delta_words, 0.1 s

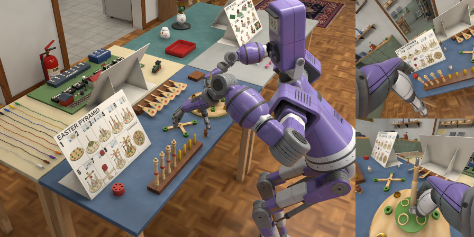R 172 1081 1758, -5 88 -48, -100 -4 3, 7, tips 15 31 124, 16 62 125, 7 45 62, -10 43 56. L 56 826 1126, 0 100 0, 96 0 -29, 96, tips 15 12 123, 21 -106 124, 4 -106 125, -13 -107 122. Base. Camera 1167, 0 58 81, 100 0 0

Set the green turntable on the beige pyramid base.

R right 1 up 15 away 8 tipaway 0 open 13t500489500i500511500m500499504r500499505 L right 0 B500500500
